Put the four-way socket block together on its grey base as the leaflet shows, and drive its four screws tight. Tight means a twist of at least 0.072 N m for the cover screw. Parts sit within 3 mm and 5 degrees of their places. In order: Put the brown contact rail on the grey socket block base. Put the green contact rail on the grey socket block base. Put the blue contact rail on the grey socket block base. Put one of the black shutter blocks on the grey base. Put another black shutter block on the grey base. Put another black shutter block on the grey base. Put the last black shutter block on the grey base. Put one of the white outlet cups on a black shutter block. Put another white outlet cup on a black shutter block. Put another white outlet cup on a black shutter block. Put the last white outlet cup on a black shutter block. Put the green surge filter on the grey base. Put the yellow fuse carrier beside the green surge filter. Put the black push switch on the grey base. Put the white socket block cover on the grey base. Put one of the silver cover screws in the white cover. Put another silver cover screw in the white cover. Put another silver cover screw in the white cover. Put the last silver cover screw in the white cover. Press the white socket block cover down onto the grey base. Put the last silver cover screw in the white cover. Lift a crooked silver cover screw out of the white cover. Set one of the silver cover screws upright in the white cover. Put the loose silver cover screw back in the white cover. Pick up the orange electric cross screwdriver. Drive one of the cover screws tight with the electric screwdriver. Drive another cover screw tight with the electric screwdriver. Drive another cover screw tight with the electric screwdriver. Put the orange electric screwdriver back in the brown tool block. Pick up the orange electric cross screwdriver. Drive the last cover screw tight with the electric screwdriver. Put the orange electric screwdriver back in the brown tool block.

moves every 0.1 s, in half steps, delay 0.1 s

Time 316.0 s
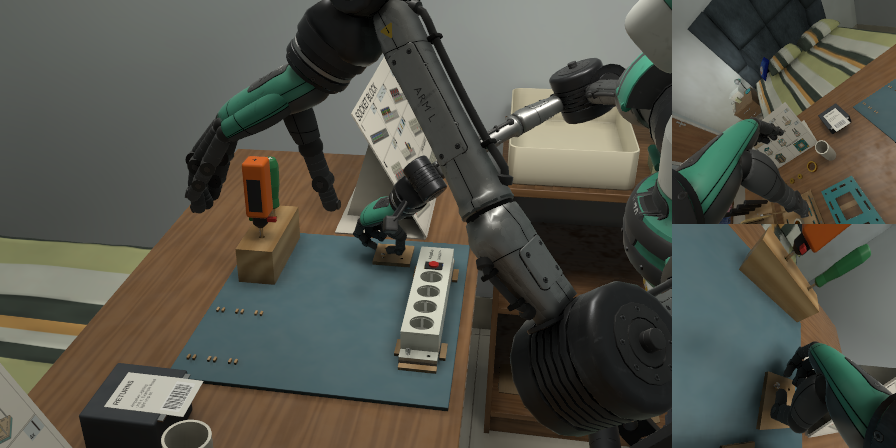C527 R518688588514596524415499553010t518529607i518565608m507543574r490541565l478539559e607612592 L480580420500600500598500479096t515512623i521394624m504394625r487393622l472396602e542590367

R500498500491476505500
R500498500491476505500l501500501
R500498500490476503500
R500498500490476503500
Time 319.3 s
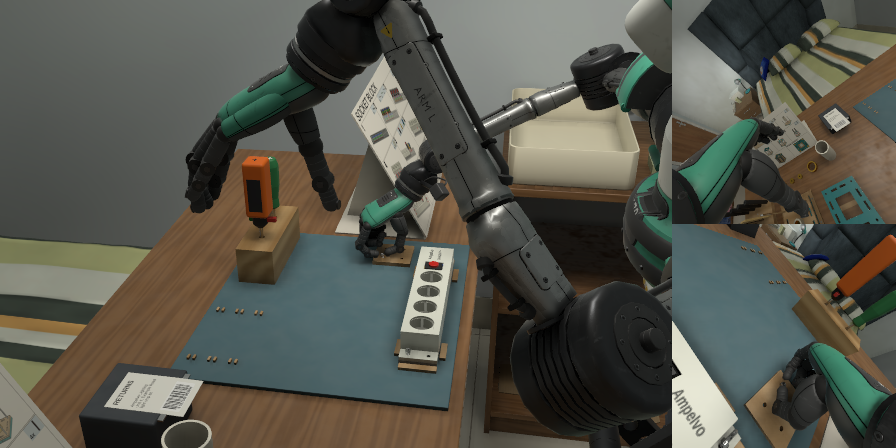C527 R517691588500600500401500485002t518534607i519558608m507543574r490540566l479539560e616607594 L480580421500600500598500479096t515512623i521394624m504394625r487393622l472396602e542590367

Rt499502500i500495500
Rt500501500i499500500
Rt500501499i500499499m500500499l500500499
R502500499t501502498i501498498m500500497r500500497l500500497
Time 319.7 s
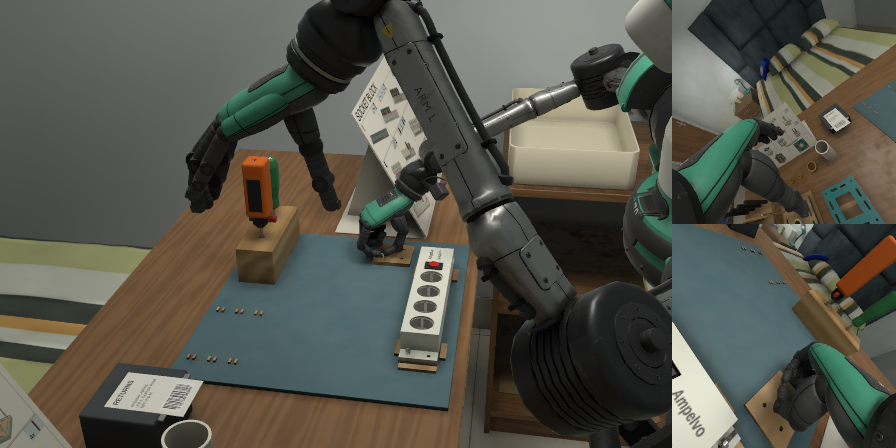C527 R517691588500600500401500485000t517535607i519556608m507543574r490540566l479539560e616607594 L480580420500600500598500479096t515512623i521394624m504394625r487393622l472396602e542590367

Ri501496498
Rt500502499m500500497r500500497l501500497
Ri500497499m500500497r500500497l501501498
Rm500500497l500501498
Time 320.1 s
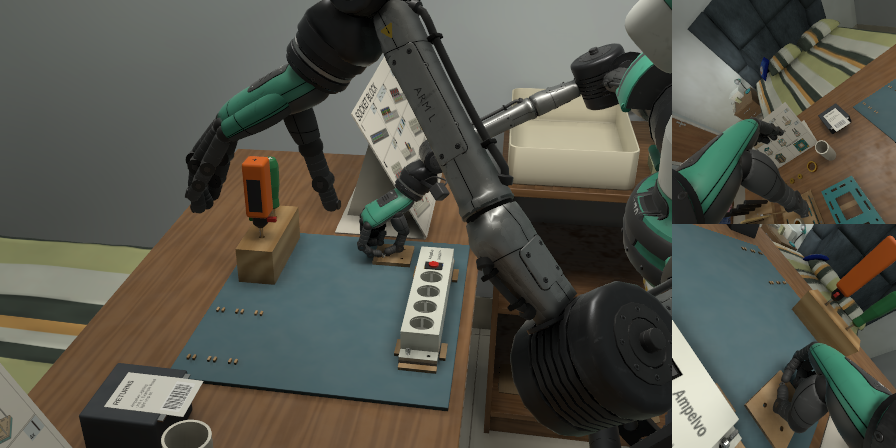C527 R517691588500600500401500485000t518535606i519554607m507543570r490540562l479539556e616607594 L480580420500600500598500479096t515512623i521394624m504394625r487393622l472396602e542590367

Rm500500497r500501498l500501498
hold
hold
R500498500t500503498m500501499r500501499
